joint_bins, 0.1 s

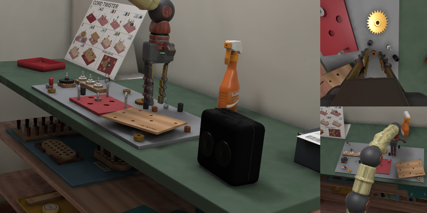R joints 2 35 16 70 0 60 -96, 739 -29 59, -1 0 -100, 100 6 -1, 31. Torso joints 294. Base. Camera 68 -1362 435, 44 86 -26, 89 -44 7

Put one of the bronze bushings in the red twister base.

128 128 128 128 128 128 128 61 128 128 128 128
